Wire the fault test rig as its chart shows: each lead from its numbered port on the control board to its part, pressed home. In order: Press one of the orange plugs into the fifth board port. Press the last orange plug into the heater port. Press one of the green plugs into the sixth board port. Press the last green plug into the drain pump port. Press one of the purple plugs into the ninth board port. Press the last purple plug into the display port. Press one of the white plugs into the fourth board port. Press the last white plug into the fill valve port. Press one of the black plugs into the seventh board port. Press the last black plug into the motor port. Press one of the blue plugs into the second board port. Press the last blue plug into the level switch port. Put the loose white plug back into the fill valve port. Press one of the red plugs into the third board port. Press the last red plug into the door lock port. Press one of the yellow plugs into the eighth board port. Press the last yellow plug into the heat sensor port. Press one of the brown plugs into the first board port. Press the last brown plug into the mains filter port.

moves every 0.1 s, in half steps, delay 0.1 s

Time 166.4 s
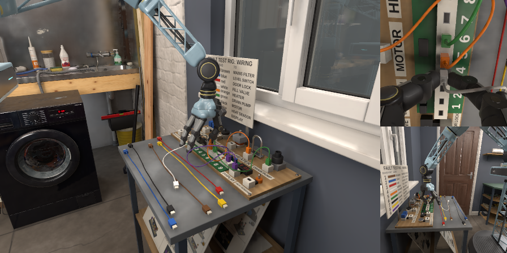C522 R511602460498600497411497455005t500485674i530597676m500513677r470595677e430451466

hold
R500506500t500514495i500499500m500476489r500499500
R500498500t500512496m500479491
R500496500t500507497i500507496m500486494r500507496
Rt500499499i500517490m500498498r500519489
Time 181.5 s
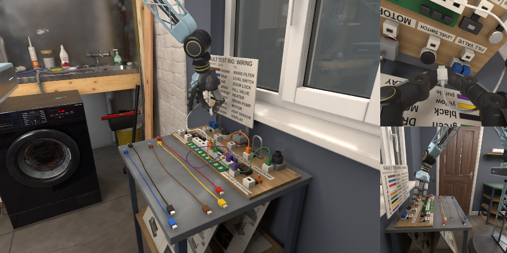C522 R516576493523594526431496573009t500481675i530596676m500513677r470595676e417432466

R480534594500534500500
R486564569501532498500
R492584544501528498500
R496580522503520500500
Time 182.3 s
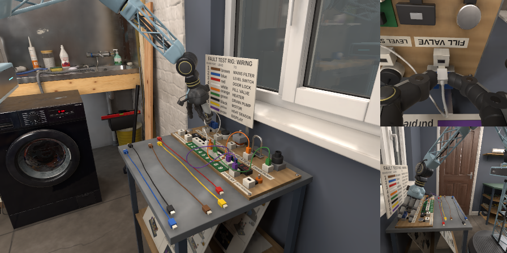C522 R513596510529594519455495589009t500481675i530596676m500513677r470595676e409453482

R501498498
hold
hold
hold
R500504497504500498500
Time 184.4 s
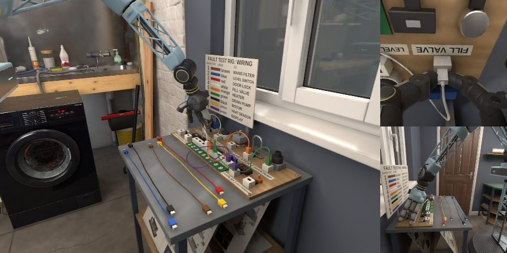C522 R513602510531592522455494589009t500481675i530596676m500514677r470595676e414454480

R501496498t500511496i500499501m500481492
R501496498t500504499i500499500m500493498
Rt500500499i500501499m500499500r500501500
Rt500500499m500500499
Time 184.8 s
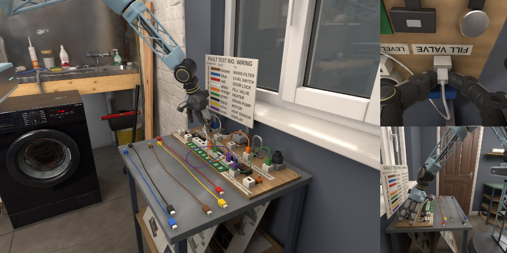C522 R513602509531592522455494589012t500480675i530595676m500515678r470595676e414454480

R502498501t500499499m500500499
Rt500499500m500500499
Rt500497500m500502500
Rt500497500
Rt500497500m500502500
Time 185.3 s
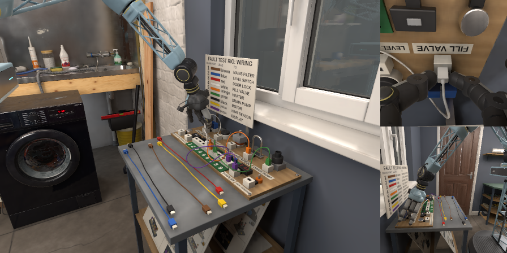C522 R513601510531592522455494589017t500477675i530596675m500518678r470595676e413454480

Rt500499500i500508496m500503500r500508496
R498496499i500518490m500503500r500517491
R492476494t500500501i500520488m500503500r500523486
R490452487i500516490r500519487
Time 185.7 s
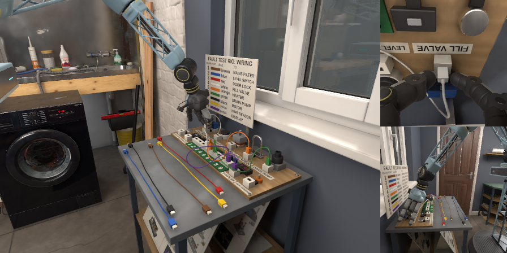C522 R513600509531592522455494589021t500476675i530610668m500521678r470610669e413452479

R495430469i500512491
R506418452i500509493r500508493
R513414442
R511418441497498500500t500501500i500504497m500499500r500504496
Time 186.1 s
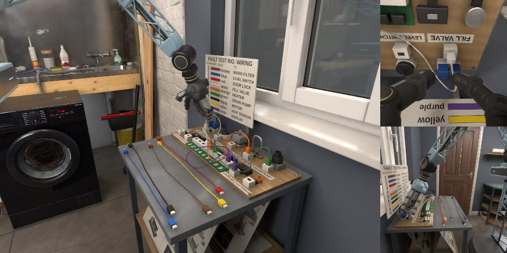C522 R513584501532592522455494589022t500476676i530623659m500522678r470623659e410438474

R501436451497490500500t500503499i500501500m500497499r500501500
R486456465494480501500t500501500i500501499m500499500r500501499
R471478476490472503500t500502499i500499500m500497499r500500501
R460494487490468503500t500503499i500495504m500496499r500494505e495474484
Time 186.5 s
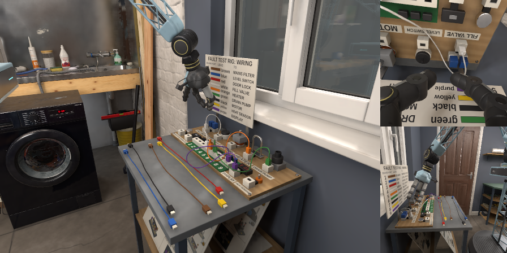C522 R512574493529593523446496584019t500477675i530624658m500520677r470624657e409430469

R455502494489466502500t500500501i500501499m500501501r500501500e498480486
R456506495488464503500t500499501m500502501
R455506497489464504500
R454506498490464503500
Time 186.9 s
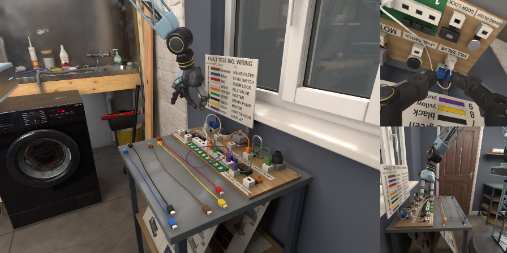C522 R501574492521595522424502565019t500478676i530624657m500520678r470624657e407424466

R454506495490464503500
R455506494490464503500
R455506497490464503500
R454506498488464503500
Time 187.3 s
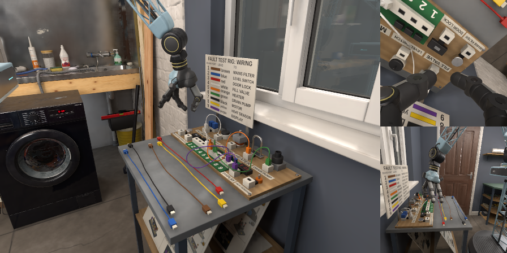C522 R491576491514597520410505543019t500478676i530624657m500520678r470624657e406422465

R454506498488464503500
R454506498490464503500
R454508495490464503500
R449510495490464503500
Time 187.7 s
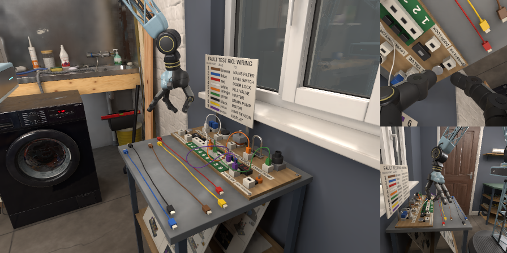C522 R481577490508598516402506517019t500478676i530624657m500520678r470624657e402420466

R442512497489464502500
R438516496489464502500
R428522493489466502500
R418528493490466503500
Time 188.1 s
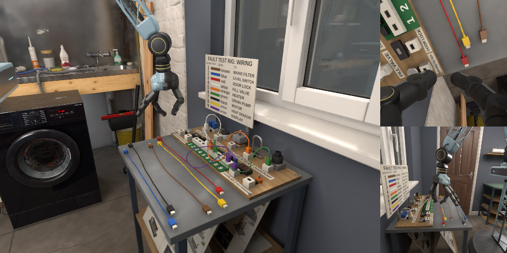C522 R468581489504599510401505490019t500477676i530624657m500520678r470624657e398419467

R409536492490470503500
R404542491493476502500e480500510
R402544492493480502500e482502511
R403544493493482502500e483504512
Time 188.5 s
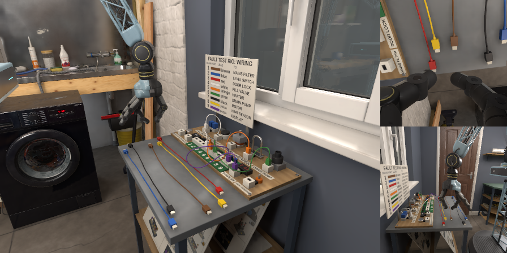C522 R448589487501600505404503471019t500477676i530624657m500520678r470624657e393419469

R404546491493482502500e481510516
R409544492494482501500
R426534492496484502500
R446522495497490500500
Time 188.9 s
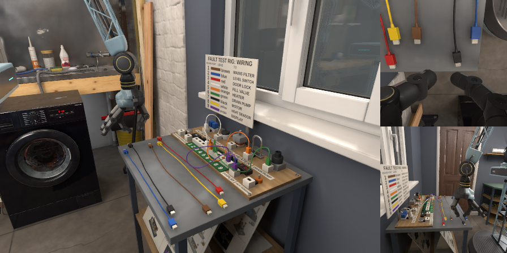C522 R429598486501600501409501459019t500477676i530624657m500520678r470624657e390421472

R472512497499494502500
hold
hold
R501500498
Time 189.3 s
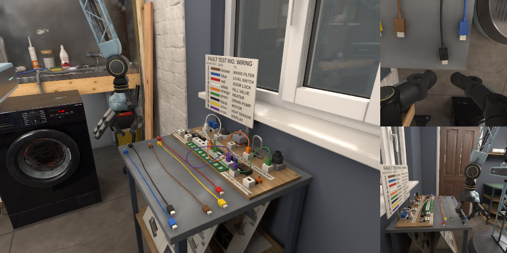C522 R426599486500600500410500456019t500477676i530624657m500520678r470624657e389421473

R501502498
R504508491500494500500
R510518480500486500500
R515526474500480500500
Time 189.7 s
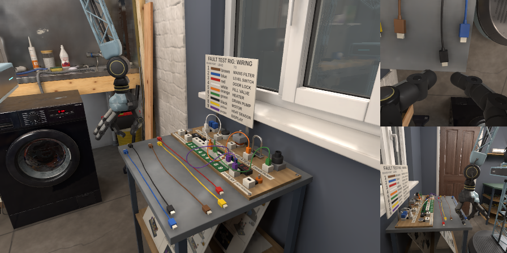C522 R426601484500600500412500452019t500477676i530624657m500520678r470624657e393422472

R515530474500480500500
R512530481500484500500
R507530488
R502530494500496500500
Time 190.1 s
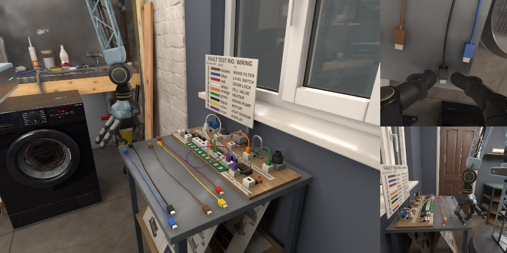C522 R429608480500600500418500443019t500477676i530624657m500520678r470624657e403426470

R500526497
R500514500
hold
Rt500503500m500497500
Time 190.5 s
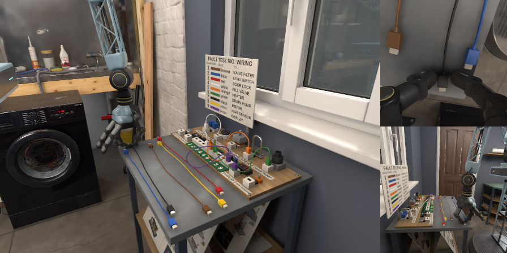C522 R429611479501600500419500442019t500478676i530624657m500520678r470624657e406429470

Rt500505500m500495500
hold
Rt500505500m500495500
Rt500501499m500498499
Rt500503499i500496504m500494498r500496504
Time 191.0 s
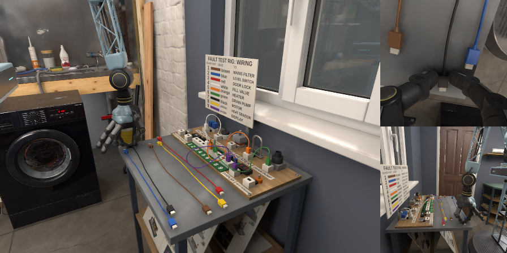C522 R429611479501600500419501442013t500481676i530624657m500517678r470624657e407429470

Ri500493506r500493506
Rt500504499m500494498
Ri500493506r500493505
Ri500492506r500493505
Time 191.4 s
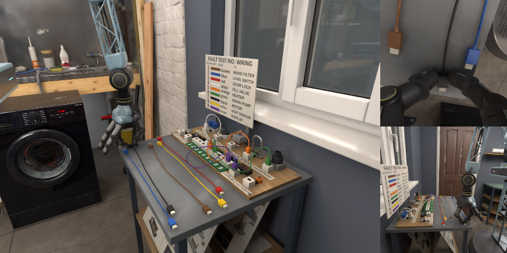C522 R429611479501600500419501442012t500480676i530618663m500516678r470617663e407429470

Rr500492505
R500490497i500497502r500492505
R500468497i500497502r500493505
R502442501500502500500
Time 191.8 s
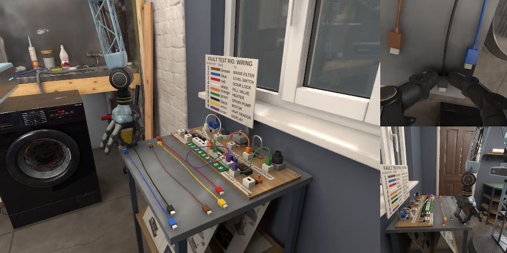C522 R429608479500600500419500442012t500481676i530612667m500516678r470608669e404427469

R505422504500504500500
R518426509502510501500
R536446515503520502500e470472493
R554472518503528502500e494496501
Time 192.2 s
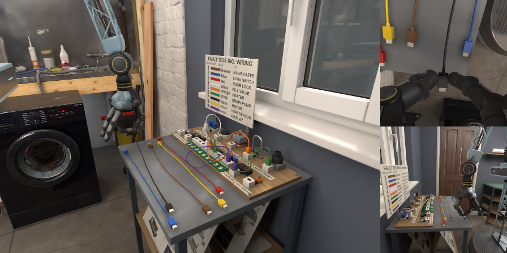C522 R433594481500600502414501449012t500481676i530610669m500516678r470606671e394417467

R563490522504534501500e510512507
R564502525504536501500i500498501r500500499e516522509
R565504526506538499500
R566504525506538499500
